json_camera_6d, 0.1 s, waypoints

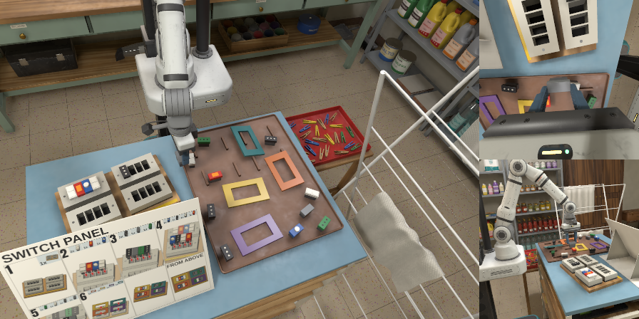R -175 -16 974, -9 58 81, -41 -76 50, 44. Base. Camera 1779, 10 -58 -81
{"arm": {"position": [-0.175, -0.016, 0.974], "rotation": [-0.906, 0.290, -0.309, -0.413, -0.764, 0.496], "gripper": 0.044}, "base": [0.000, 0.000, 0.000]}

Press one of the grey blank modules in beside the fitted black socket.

{"arm": {"position": [-0.254, -0.020, 0.958], "rotation": [-0.877, 0.333, -0.346, -0.469, -0.748, 0.470], "gripper": 0.035}, "base": [0.000, 0.000, 0.000]}
